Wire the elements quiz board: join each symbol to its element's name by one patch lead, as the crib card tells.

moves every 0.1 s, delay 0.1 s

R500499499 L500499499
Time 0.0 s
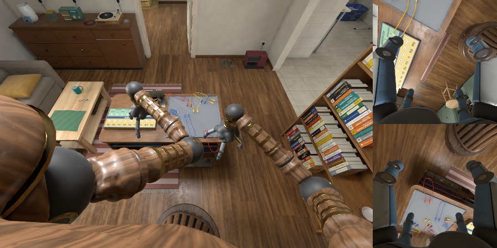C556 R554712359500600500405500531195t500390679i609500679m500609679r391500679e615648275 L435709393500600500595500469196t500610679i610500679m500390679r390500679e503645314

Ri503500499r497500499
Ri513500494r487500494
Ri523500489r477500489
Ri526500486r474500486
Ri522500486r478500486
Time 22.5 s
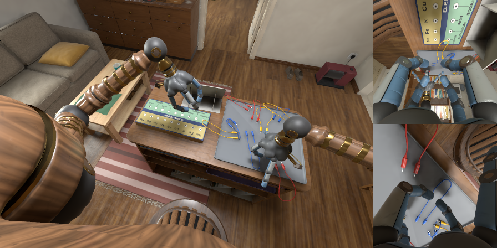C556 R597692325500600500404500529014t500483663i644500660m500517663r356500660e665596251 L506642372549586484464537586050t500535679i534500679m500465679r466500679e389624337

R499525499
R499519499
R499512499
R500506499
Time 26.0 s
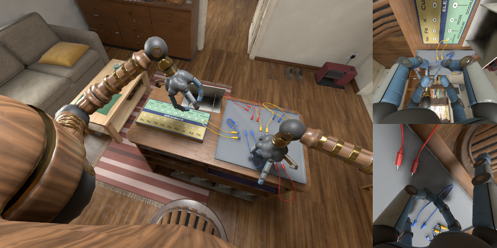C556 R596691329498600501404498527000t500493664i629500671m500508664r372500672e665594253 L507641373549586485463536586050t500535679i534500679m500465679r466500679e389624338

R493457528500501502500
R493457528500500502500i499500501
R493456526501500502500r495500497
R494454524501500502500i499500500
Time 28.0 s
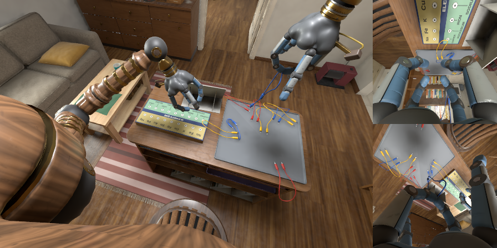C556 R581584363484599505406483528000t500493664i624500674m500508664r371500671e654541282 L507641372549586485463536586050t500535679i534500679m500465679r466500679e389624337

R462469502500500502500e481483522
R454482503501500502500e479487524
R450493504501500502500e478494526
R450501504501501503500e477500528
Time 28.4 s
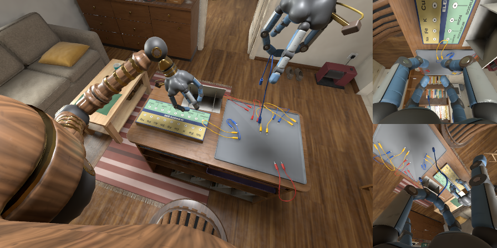C556 R563572365481598506406480528000t500493664i624500674m500508664r371500671e645534292 L507641372549586485463536586050t500535679i534500679m500465679r466500679e389624337

R452505505e477501527
R454507506501500502500e476501526
R457507506501500503500e477503524
R460507506e478504522
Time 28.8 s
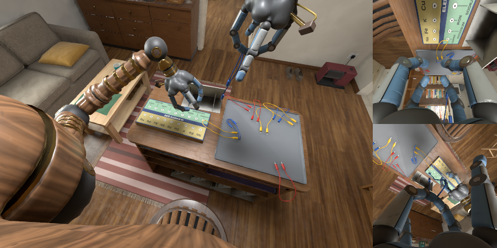C556 R541575368479597507407478529000t500493664i624500674m500508664r371500671e635534303 L507641372549586485463536586050t500535679i534500679m500465679r466500679e389624337

R465505506501500502500e478502520
R470504506501500502500
R476503505
R481502503501500502500
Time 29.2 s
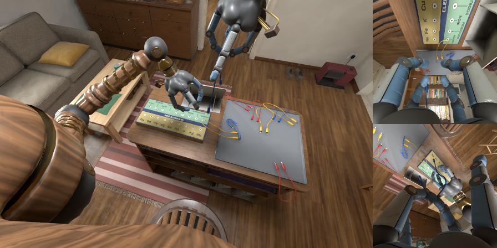C556 R526577372477597507407476529000t500493664i624500674m500508664r371500671e626534311 L507641372549586485463536586050t500535679i534500679m500465679r466500679e390624337

R488501502
R494500501
R498499499
hold
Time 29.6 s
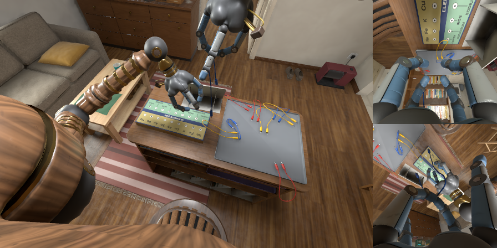C556 R521578373475597507408474529000t500493664i624500674m500508664r371500671e623535313 L507641372549586485463536586050t500535679i534500679m500465679r466500679e390624337

hold
hold
hold
hold
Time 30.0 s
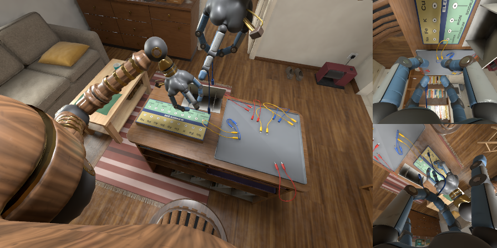C556 R521578373475597508408474529000t500493664i624500674m500508664r371500671e623535313 L507641372549586485463536586050t500535679i534500679m500465679r466500679e390624337

R502499498 L501499499
hold
hold
L501499498
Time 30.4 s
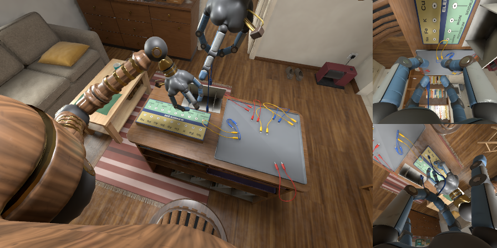C556 R521578373475597508408474529000t500493664i624500674m500508664r371500671e623535312 L507641372549586485463536586050t500535679i534500679m500465679r466500679e390624337

hold
hold
hold
hold
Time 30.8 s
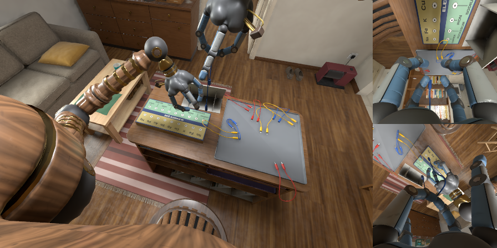C556 R521578373475597508408474529000t500493664i624500674m500508664r371500671e623535312 L507641372549586485463536586050t500535679i534500679m500465679r466500679e390624337

hold
hold
hold
hold
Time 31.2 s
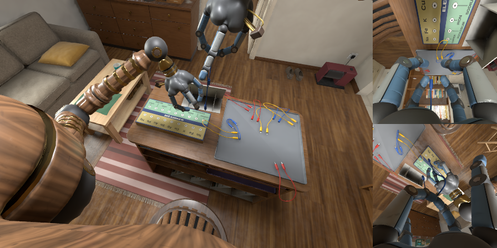C556 R521578373475597508408474529000t500493664i624500674m500508664r371500671e623535312 L507641372549586485463536586050t500535679i534500679m500465679r466500679e390624337

hold
hold
hold
hold
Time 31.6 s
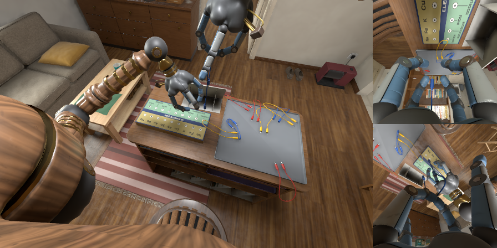C556 R521578373475597508408474529000t500493664i624500674m500508664r371500671e623535312 L507641372549586485463536586050t500535679i534500679m500465679r466500679e390624337

hold
hold
hold
hold
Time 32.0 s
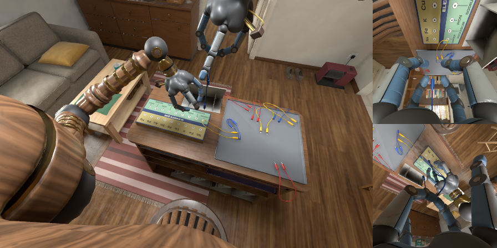C556 R521578373475597508408474529000t500493664i624500674m500508664r371500671e623535312 L507641372549586485463536586050t500535679i534500679m500465679r466500679e390624337

hold
hold
L505494495502497503500t500498500i498500500m500502500r502500500
L511490491504494506500t500495500i495500500m500504500r505500500
L515488488505492508500m500504500
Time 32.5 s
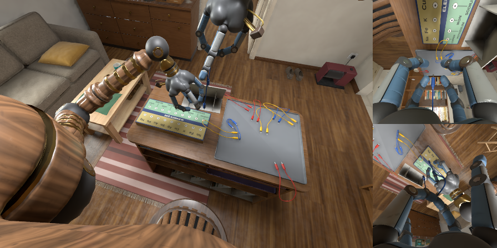C556 R521578373475597508408474529000t500493664i624500674m500508664r371500671e624535312 L509639371546588490458532585046t500533679i533500679m500467679r467500679e391621340

L518489487506491508500t500495500i495500500m500505500r505500500
L520491488507490508500t500495500i495500500m500505500r505500500
L520494490506491507500t500495500i495500500m500505500r505500500
L516498493505493505500t500495500i495500500m500505500r505500500
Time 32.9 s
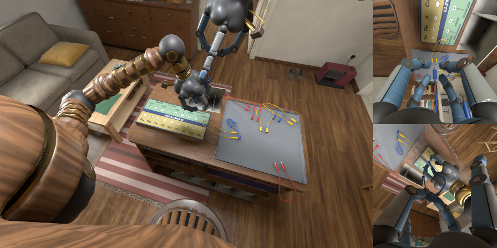C556 R521578373475597508408474529000t500493664i624500674m500508664r371500671e623535312 L517636367535593504442518580034t500526679i527500679m500472679r473500679e399614350

L511500496503496504500t500495500i495500500m500505500r505500500
L505500497501498502500t500495500i495500500m500505500r505500500
Lt500495500i494500500m500505500r506500500
Lt500495500i494500500m500505500r506500500
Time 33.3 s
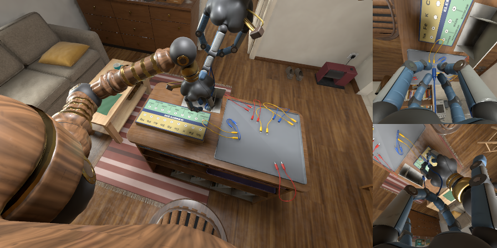C556 R521578373475597508408474529000t500493664i624500674m500508664r371500671e623535312 L519636366532595508438514577023t500520679i521500679m500478679r479500679e403612353

Lt500495500i494500500m500505500r506500500
Lt500495500i494500499m500500499r501500499
Lt500495500i494500499m499500499
Lt500495500i494500499
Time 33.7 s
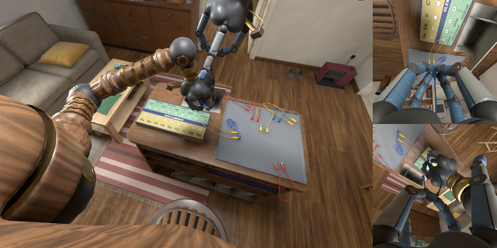C556 R521578373475597508408474529000t500493664i624500674m500508664r371500671e623535312 L519636366532595508438514578015t500514679i514500679m501479679r482501679e403612353

Lt500495500i495500500m499500500
Lt500495500i495500500
Lt500494500i494501500
Lt500497498i496501498m500504499r503499499
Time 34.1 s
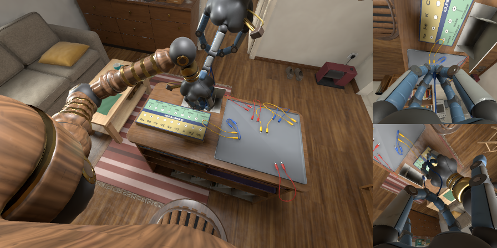C556 R521578373475597508408474529000t500493664i624500674m500508664r371500671e623535312 L519636366532594508439514578012t500510680i511498681m500479679r481501679e403612353

Lt500497497i494502496m500505498r505499498
Lt500495497i492502496m500508498r507499498
L501499499i493502496
hold
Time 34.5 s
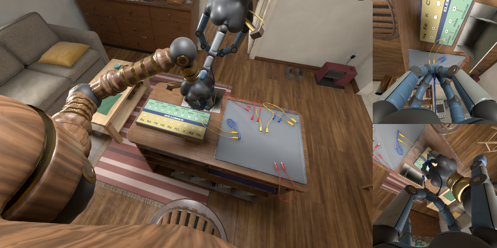C556 R521578373475597508408474529000t500493664i624500674m500508664r371500671e623535312 L519636366532594508439514578008t500509680i510498680m502481679r483502679e403612353

Lt500492495i488502493m498510494r510498495
Lt500500497i496502496m498504496r503498497
Lt500515500i512503499m498492499r491498499
Lt500522500i525503501m498484500r482498500
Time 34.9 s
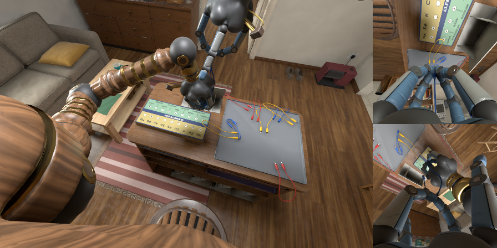C556 R521578373475597508408474529000t500493664i624500674m500508664r371500671e623535312 L519636366532594508439514578012t500512678i512499678m501481678r483502678e403612353

Lt500518501i523501501m498483501r481498501
Lt500514500m500488501r487500502
Lm500495501r495500501
hold
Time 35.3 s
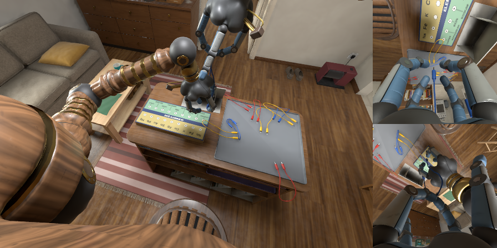C556 R521578373475597508408474529000t500493664i624500674m500508664r371500671e623535312 L519636366532595508439514578049t500533679i534500679m500465679r465500679e403612353

L499499498i501500500
L491495499m500501500
L482491500
L477490500
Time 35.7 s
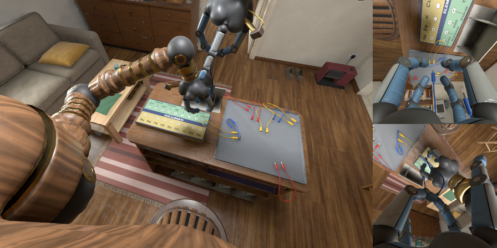C556 R521578373475597508408474529000t500493664i624500674m500508664r371500671e623535312 L515634366532594508439514578050t500535679i535500679m500465679r465500679e399612351

L478491500
L487494500
hold
hold
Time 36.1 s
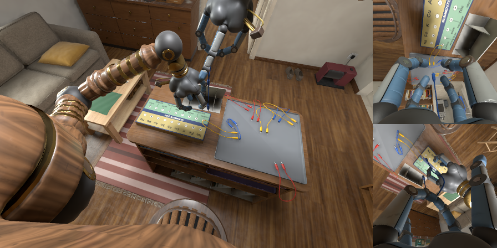C556 R521578373475597508408474529000t500493664i624500674m500508664r371500671e624535312 L509632367532594508439514578050t500535679i535500679m500465679r465500679e395611349

hold
hold
hold
hold
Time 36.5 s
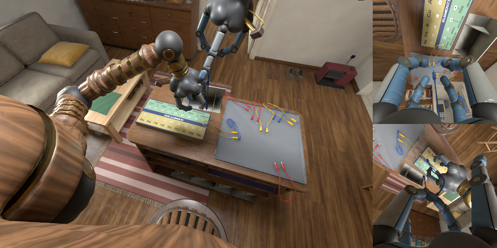C556 R521578373475597508408474529000t500493664i624500674m500508664r371500671e623535312 L509632367532595508439514578050t500535679i535500679m500465679r465500679e395611349

hold
hold
hold
hold
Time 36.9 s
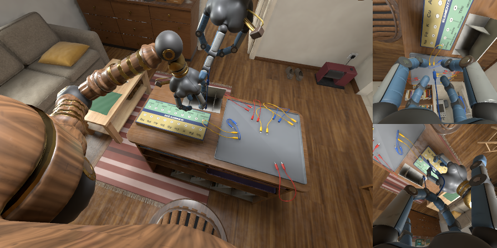C556 R521578373475597508408474529000t500493664i624500674m500508664r371500671e623535312 L509632367532595508439514578050t500535679i535500679m500465679r465500679e395611349

hold
hold
hold
hold
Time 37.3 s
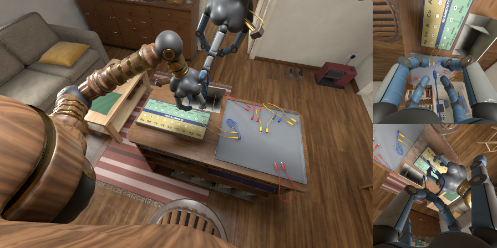C556 R521578373475597508408474529000t500493664i624500674m500508664r371500671e623535312 L509632367532595508439514578050t500535679i535500679m500465679r465500679e395611349

hold
hold
hold
hold
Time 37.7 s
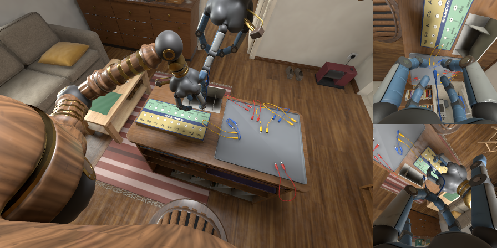C556 R521578373475597508408474529000t500493664i624500674m500508664r371500671e623535312 L509632367532595508439514578050t500535679i535500679m500465679r465500679e395611349

L504502500499503497500t500497500i496500500m500503500r503500500e499504497
L508506502497506495500t500495500i494500500m500505500r505500500e498510494
L511509503496509493500t500495500m500505500r505500500e501515492
L514509502495510492500t500495500i494500500m500505500r505500500
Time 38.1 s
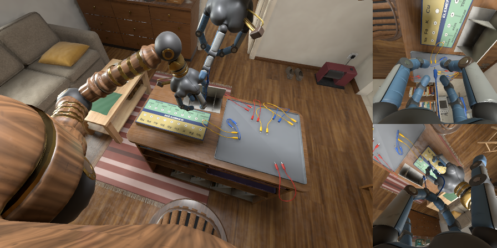C556 R521578373475597508408474529000t500493664i624500674m500508664r371500671e623535312 L513634368538592501447521582042t500531679i530500679m500469679r469500679e394615347

L515506500495509492500t500495500i494500500m500505500r505500500
L516504498496509492500t500495500i494500500m500505500r505500500
L513502498497507493500t500495500i494500500m500506500r506500500
L508500497498504496500t500495500i494500500m500506500r506500500
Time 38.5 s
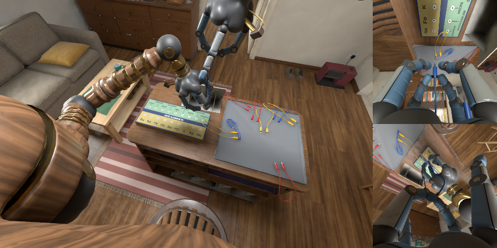C556 R521578373475597508408474529000t500493664i624500674m500508664r371500671e623535312 L519637368548587489461532586030t500524679i524500680m500475679r475500679e397621344

L504499497499502498500t500495500i493500500m500506500r506500500
Lt500495500i493500499m500506500r506500500
Lt500495500i493500499m500506500r506500500
Lt500495500i493500499m500506499r506500499
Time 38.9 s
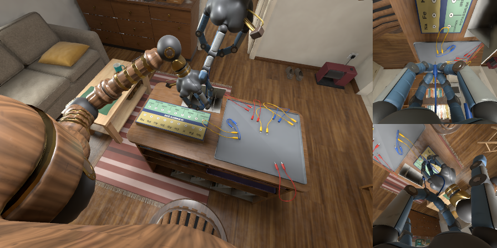C556 R521578373475597508408474529000t500493664i624500674m500508664r371500671e623535312 L520636367549586487463534587017t500518679i516500679m500482680r481500680e397622344

Lt500495499m500507499r506500499
Lt500494500m500506500r506500500
Lt500499499m500501499r502500499
Lt500492495i487501492m500511492r512500492
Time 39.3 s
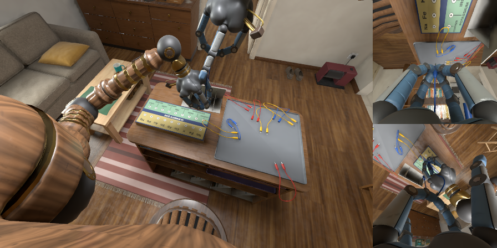C556 R521578373475597508408474529000t500493664i624500674m500508664r371500671e623535312 L520636367549586487463534587010t500515680i514500680m500486680r485500681e397622344

Lt500485489i476500484m500522484r523500484
Lt500480487i470500479m500528481r529500480
Lm500526482r527500481
Lt500482489m500526483
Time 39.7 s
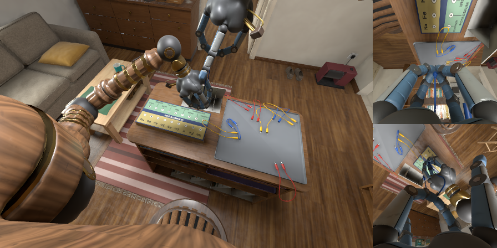C556 R521578373475597508408474529000t500493664i624500674m500508664r371500671e623535312 L520636367549586487463534587006t500513678i511499678m500488677r486500678e397622344

hold
Li472501480
R501501498 L500500499
R503507497501500501500e505505498 L500505499500500501500
R507515496501500502500e512511495 L501511499500500502500
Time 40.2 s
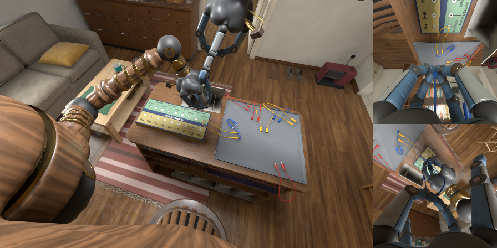C556 R521579373475596508408474529000t500493664i624500674m500508664r371500671e624536312 L520637367549586487463534587006t500513678i512500678m500488677r486500678e397622344

R511526494501500504500e520523492 L502519499501500504500
R514536492502500506500e525534489 L502527498502500506500
R516541492502500507500e530540484 L502531499502500506500
R516543491502500508500e527541483 L501532499501500506500
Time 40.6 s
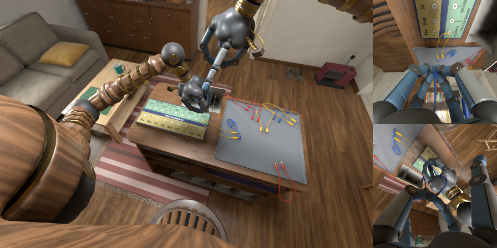C556 R526592371469594510410467528000t500493664i624500674m500508664r371500671e635548307 L520647367543589488461530587006t500513678i512500678m500488677r486501678e399624343

R516543491502500507500e526544481 L500532499501500507500
R516543491502500507500e524544479 L500532498502500507500
R516543492502500507500e522543476 L501532499502500506500e505503501
R516544492502500507500e520544475 L501532499502500506500e508504501
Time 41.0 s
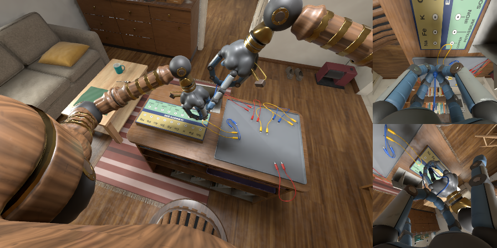C556 R532612368458590513414456527000t500493664i624500674m500508664r371500671e646567297 L520662367535593490459525588006t500513678i512500678m500488677r486501678e401626343

R515543492502500507500e518543473 L500531499502500507500
R515542492502500506500 L500531499502499506500
R514537493502500505500 L501528499502500505500m499525483r527499482
R511531493502500505500 L500523499501500505500
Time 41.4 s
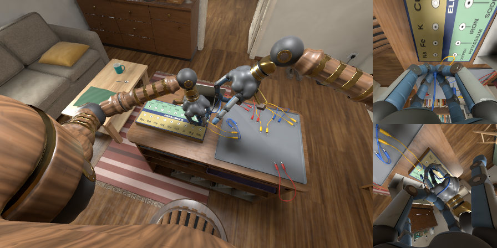C556 R538631365449585515419447525000t500493664i624500674m500508664r371500671e653585285 L520677368526596492456519588006t500513678i512500678m500488677r486501678e404629343

R507522495 L500516499501500504500
R504513497501501502500e502511491 L500509499
R501506498 L499504499
hold
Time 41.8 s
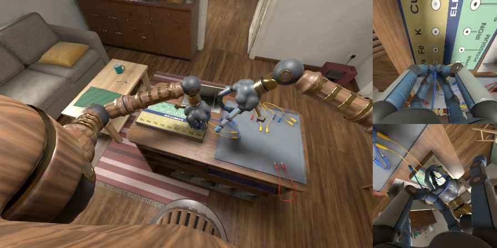C556 R541640364445582517422442524000t500494664i624500674m500508664r371500671e654592279 L520684368521597493456516588006t500513678i511500678m500488677r486500678e405630343

hold
hold
R500499499 L500499499
hold
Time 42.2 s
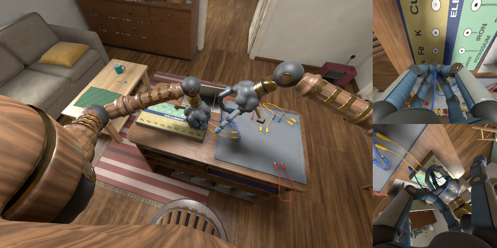C556 R541640364445582517422442525000t500494664i624500674m500508664r371500671e654592279 L520684368522597493456516588006t500513678i511500678m500488677r486500678e406630343

R500499500
R499499500
Li471502480m499524484
hold
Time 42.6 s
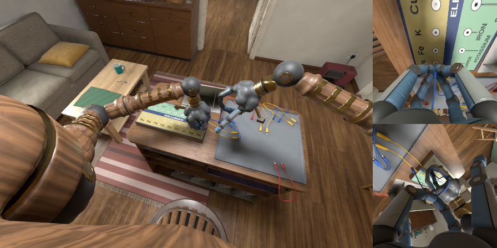C556 R541640364445582517422442525000t500494664i624500674m500508664r371500671e654592280 L520684368522597493456516588006t500513678i511500678m500488677r486500678e405630343

hold
hold
hold
hold
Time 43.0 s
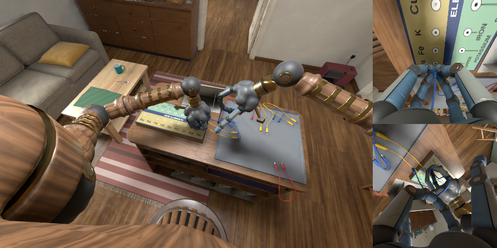C556 R541640364445582517422442525000t500494664i624500674m500508664r371500671e654592280 L520684368522597493456516588006t500513678i511500678m500488677r486500678e405630343

hold
hold
hold
hold
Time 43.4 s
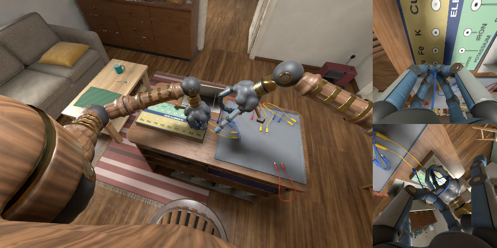C556 R541640364445582517422442525000t500494664i624500674m500508664r371500671e654592280 L520684368522597493456516588006t500513678i511500678m500488677r486500678e405630343

hold
hold
L500499499501499506500
L500499499501499511500
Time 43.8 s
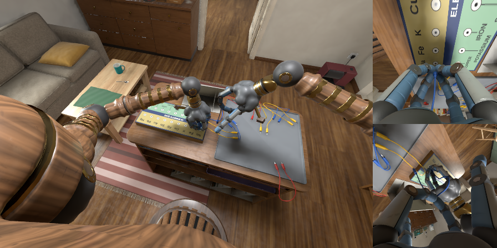C556 R541640364445582517422442525000t500494664i624500674m500508664r371500671e654592280 L519684368520598493455516588006t500513678i511500678m500488677r486500678e407629344

L501500500500500508500
L500502500500500503500
L499502499
L499502498
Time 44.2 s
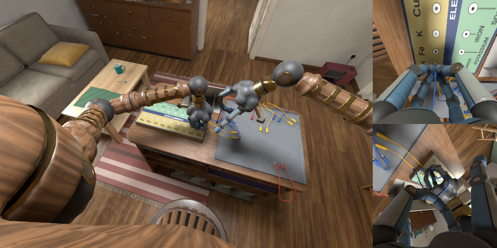C556 R541640364445582517422442525000t500494664i624500674m500508664r371500671e654592279 L519685368511599493454511588006t500513678i511500678m500488677r486500678e411627347

L499503499
L500504499
L500503499
hold
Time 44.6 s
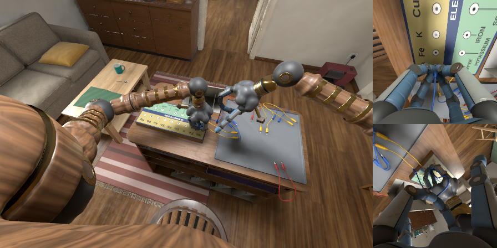C556 R541640364445582517422442525000t500494664i624500674m500508664r371500671e654592280 L519686368511599494454511588006t500513678i511500678m500488677r486500678e411627347

hold
hold
L499503498501500499500t501478485i467502475m499528481r531499478
L499506498502500499500t501475482i463502470m499532476r535499473
